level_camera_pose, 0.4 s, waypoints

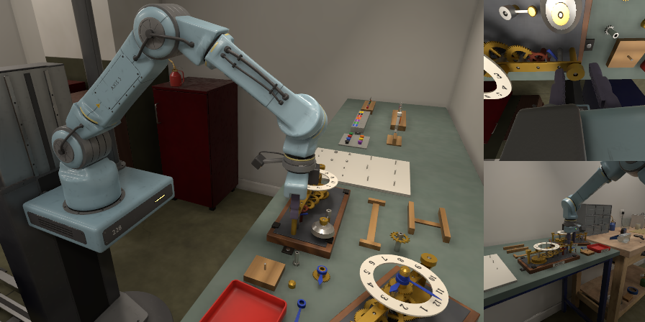R 119 368 591, 0 100 -1, -24 -1 -97, 34. Base. Camera 461, 0 41 91, 100 0 0
R530592398500600499476499403034 B500500500

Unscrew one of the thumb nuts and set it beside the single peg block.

R532592395500600499408500461034
